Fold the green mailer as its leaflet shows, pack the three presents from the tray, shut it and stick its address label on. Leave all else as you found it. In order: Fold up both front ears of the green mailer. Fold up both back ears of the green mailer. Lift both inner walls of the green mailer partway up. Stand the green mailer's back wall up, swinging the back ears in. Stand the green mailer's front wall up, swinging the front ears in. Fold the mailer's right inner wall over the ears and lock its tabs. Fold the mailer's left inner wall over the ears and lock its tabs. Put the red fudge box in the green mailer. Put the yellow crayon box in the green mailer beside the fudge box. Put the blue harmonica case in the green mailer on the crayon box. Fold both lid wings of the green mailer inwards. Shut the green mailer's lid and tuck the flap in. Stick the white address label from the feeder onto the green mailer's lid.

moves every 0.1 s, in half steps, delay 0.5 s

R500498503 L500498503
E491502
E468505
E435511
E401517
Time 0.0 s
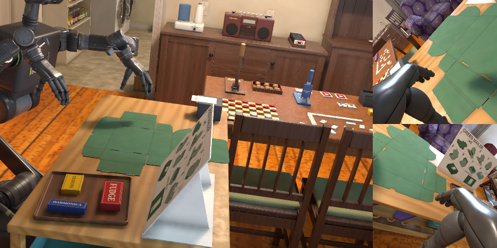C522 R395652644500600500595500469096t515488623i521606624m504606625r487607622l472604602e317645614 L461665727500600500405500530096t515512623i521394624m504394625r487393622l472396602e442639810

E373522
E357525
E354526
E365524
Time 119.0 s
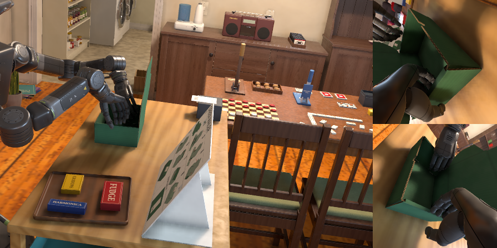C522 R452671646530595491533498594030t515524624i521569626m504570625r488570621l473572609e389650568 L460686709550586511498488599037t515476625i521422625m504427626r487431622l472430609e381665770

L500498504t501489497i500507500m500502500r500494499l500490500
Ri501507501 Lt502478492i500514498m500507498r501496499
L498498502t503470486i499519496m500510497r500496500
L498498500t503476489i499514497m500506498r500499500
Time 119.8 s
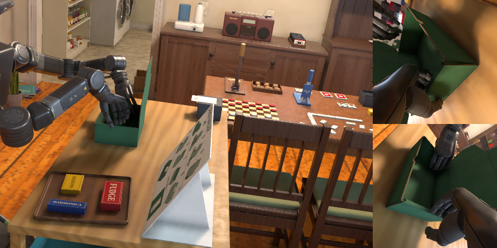C522 R452671646530595491533499594030t515524624i521568625m504570625r488570621l473572609e389650568 L460686711550586512498487599021t515463623i521427625m504429624r488429621l472427609e380665771

L498498506484500499500t502484494
L498498506482500499500r500501500
L499498508480498499500t503482492i500512497m501507498r500502500
L501498510480498499500t503479491i500514497m501508498r500503500
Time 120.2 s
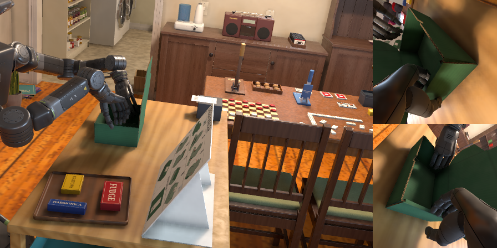C522 R452671646530595491533499594030t515524624i521569625m504570625r488570621l473572609e389650568 L460686711550586509499491600019t515462623i521427625m504429625r488432621l473429609e379665771

L501498510480500499500t503477489i499515496m501510497r500505499
L501498510484500499500t503478490
L500498506496498498500t504478490i499516496m500511496r501507498l500502500
Ri502504501 L500498500510498495500t504480491m500511496
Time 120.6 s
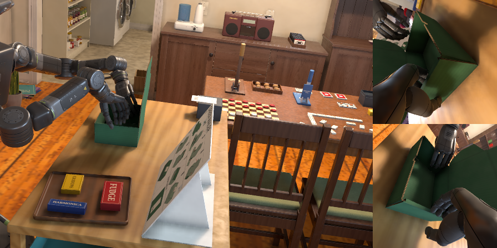C522 R452671646530595491533499594031t515524624i521570625m504570625r488570621l473572609e389650567 L460686712550587499499501600018t515461622i521427625m504429625r488431621l473429609e376665773

L498496498518498495500
Ri501503501 L498498498520498497500
hold
Ri501502501 L500498500
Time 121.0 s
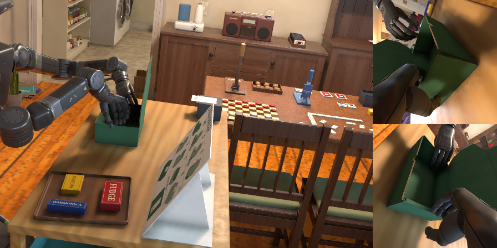C522 R452671646530595491533498594032t515524624i521572625m504570625r488570621l473572609e389650568 L460686713550586489499514599014t515458621i521429625m505429625r487430622l473429609e372666774

hold
Ri501501501
hold
Lt502480491m500509497r500505498l500501500
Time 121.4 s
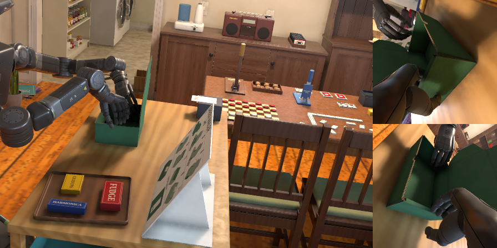C522 R452671646530595491533498594032t515524624i521571626m504570625r488570621l473572609e389650568 L460686713553585499498502600011t516458622i521432624m504432624r488433621l473431609e373664774

L500498500492500501500
Ri501501500 L500498500484500501500
L500500498478500502500
L500498496476500502500m500509497r500505499l500502500
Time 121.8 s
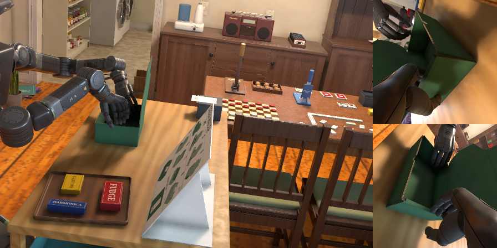C522 R452671646530595491533498594031t515524624i521570626m504570625r488570621l473572609e389650568 L460686713553585499498502600011t516458622i521432624m504432624r488433621l473431609e373664774

L498498496476500502500r500506499
L498496496480500501500t503481492
L498498494496498500500i500506499
Ri501502501 L499496492512498499500t504480491i500505499r501507498
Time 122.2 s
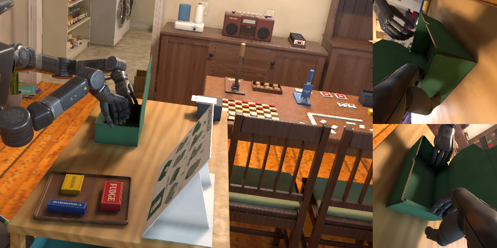C522 R452671646530595491533498594031t515524624i521569625m504570625r488570621l473572609e389650568 L460686713552585491499512599006t515456621i521436623m504435624r488434620l473431609e371666775

L499496492520498497500
L497496492522500496500r501507497
L497498492524500496500t503479490i500506498m500508497
L498498494524498498500l500502500
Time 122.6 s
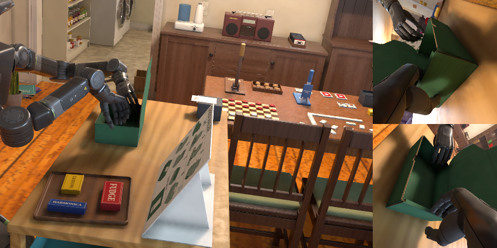C522 R452671646530595491533498594031t515524624i521569625m504570625r488570621l473572609e389650568 L460686713551584481499522597005t514457622i521438623m504436624r487433621l473430609e370669774

L498498494i500507498
L498498496506500500500r500504499l500501500
Ll500501500
Lr500504499
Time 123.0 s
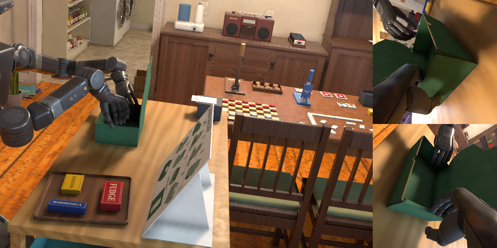C522 R452671646530595491533498594031t515524624i521569625m504570625r488570621l473572609e389650567 L460686713552585495499507600005t515457622i521438624m504437624r488436620l473433609e372665774

L498500496500500498500t503482492i500506498l500501500
L496504494499500488500t502487495i500503499m500505498
L496506494499500480500t501490497i500501500m500504499r500503499e469490518
L493510492500500478500t501491497i500499501
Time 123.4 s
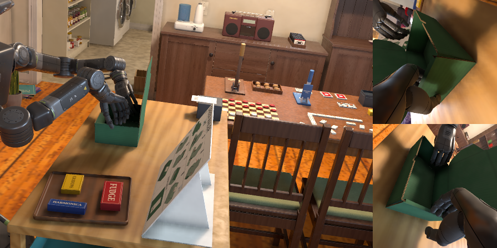C522 R452671646530595491533498594031t515524624i521569625m504570625r488570621l473572609e389650567 L460686713553585501498500600004t515456622i521437624m504437624r488436620l473434609e374664774

L495512492500500478500t502492498i500498501m501503499r500502499
L496514494501500482500t502493497m501502499
L496516494501500484500t503493497i500501499m500501499r500501500
L496516494501500488500t503492497r500500501
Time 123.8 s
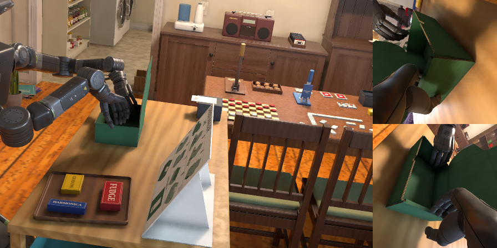C522 R452671646530595491533498594031t515524624i521569625m504570625r488570621l473572609e389650568 L460686713559581501498500600005t515457623i521437624m504437624r488437620l473435609e371663776

Ri502501501 L496520496501500488500i500501500m499500500
L496522494501500488500t502490497i500499500m500499501r500498501
L496526494501502488500r500499501
L495526492501502488500t502490497
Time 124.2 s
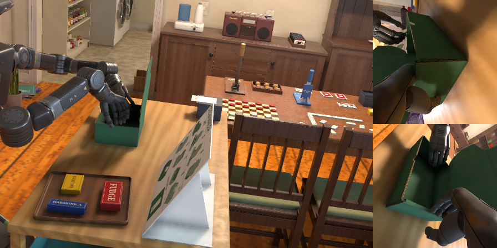C522 R452671646530595491533498594031t515524624i521570625m504570625r488570621l473572609e389650567 L460687712569572501498500600008t514459623i521436624m504438623r488437620l473435609e366662778

L497528490501504488500
hold
Ri501500500 L497528492501504490500r500501500
hold
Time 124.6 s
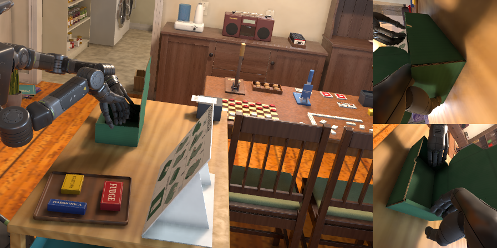C522 R452671646530595491533498594031t515524624i521570626m504570625r488570621l473572609e389650568 L460687712573568502497501600009t514460624i521437624m504437624r488436621l473435609e364662779

Lt503489496
Lr500501500
L500526494
L500520496502504494500t502493498i500499501m500499501r500499500l500499500
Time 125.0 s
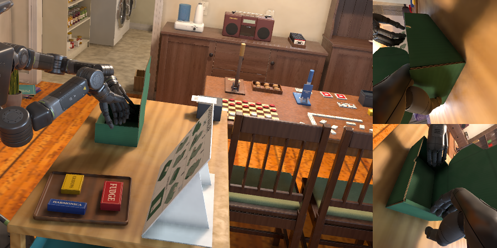C522 R452671646530595491533498594031t515524624i521569626m504570625r488570621l473572609e389650568 L459687712574567502496501600010t513462624i521436624m504437624r488436621l473435609e363662779

L500512496500504500500t502504500i500497502m500496501r500496500l500496500
L502502498500504502500t502512500i500495501m500494501r500493500l500494500
L504492498500504504500t502514500l500494500
L504486498498502504500
L502484496498502506500
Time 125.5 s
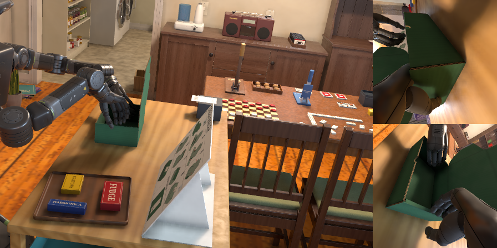C522 R452671646530595491533498594031t515524624i521569625m504570625r488570621l473572609e389650568 L459687712574568503496500600010t513462624i521436624m504437624r488438621l473435609e363662779

L500482494499500510500t500501500
L500474494499496512500
L496464494499490518500
L494452496500486524500
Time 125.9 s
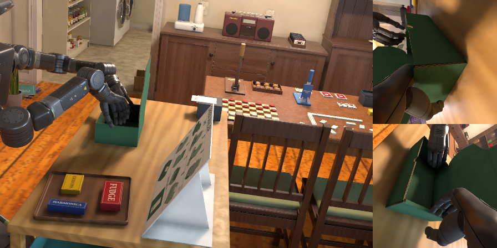C522 R452671646530595491533498594030t515524624i521569625m504570625r488570621l473572609e389650568 L459687712569572502498500600027t515473624i521431625m504431625r488431621l473429609e365661779

Ri501502501 L492444501498482528500
L488446505496480530500
L485448513494478531500
L485452519494478529500
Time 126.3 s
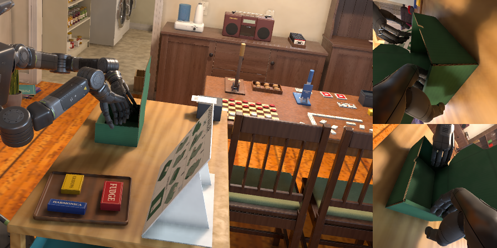C522 R452671646530595491533498594030t515524624i521569625m504570625r488570621l473572609e389650568 L459682711562579503495500600030t515476624i521431625m504431625r488431621l473428609e370660777

L487470519496482524500
L491490515497486518500
L492502507
L496500502
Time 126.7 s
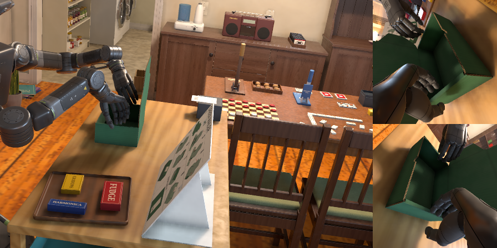C522 R452671646530595491533498594030t515524624i521569625m504570625r488570621l473572609e389650568 L457673712546589508483500599030t515476624i521431625m504431625r488430621l473428609e376658775

Ri500502501 L498498498500500500500
hold
hold
R500504496 L498504500500498500500
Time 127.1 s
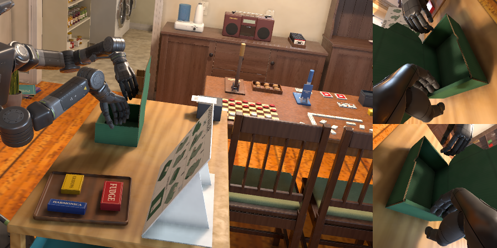C522 R452671646530595491533498594030t515524624i521569625m504570625r488570621l473572609e389650568 L454669716530595509471500596030t515476624i521431625m504431625r488430621l473428609e379656774

R502490500496498502500 L498512502
R504482502i501502500 L496518502500498500500
R500476502i500500499 L496520500
R496482498i500499499 L496514498
Li500500501
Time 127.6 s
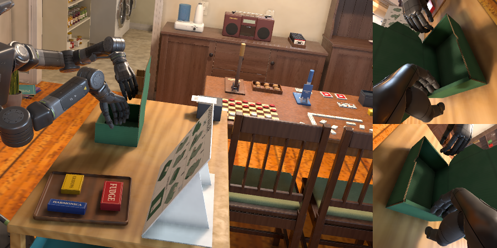C522 R452671646530595491533498595030t515524624i521569626m504570625r488570621l473572609e389650568 L454669716530595509471500596030t515476624i521431625m504431625r488430621l473428609e379656774

L498508500500500502500
hold
hold
L498516500
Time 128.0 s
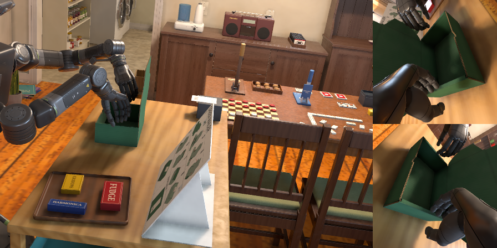C522 R453668646529595490532500595031t515524624i521571626m504570625r488570621l473572609e390648569 L454672716530595509470500595030t515476624i521431625m504431625r488430621l473428609e377655776

L498522500i501499501
L498528500
L498532502i501498501
Li502497501
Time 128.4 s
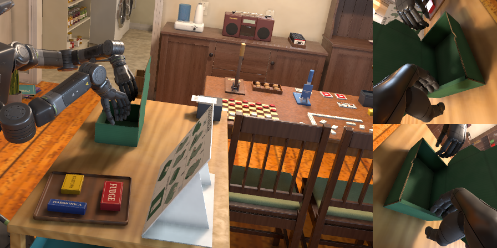C522 R453668646529595490532500595031t515524624i521570625m504570625r488570621l473572609e390647569 L454672716530595508469502595030t515476624i520432625m504431625r488430621l473428609e376655776

hold
L498526502
hold
L494520502i499501499
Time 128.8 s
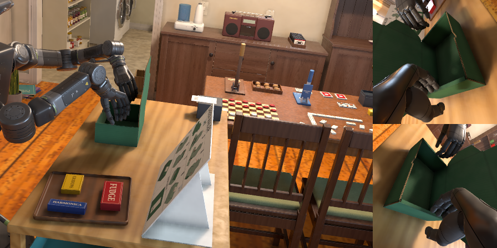C522 R452667646529595490532500595031t515524624i521570625m504570625r488570621l473572609e390647569 L454672716531595507469503595029t515476624i520433625m504431625r488430621l473428609e375655776

L496508502m501496504
L496498500m502495505
L496498500m502495505
Li500501500m501495504
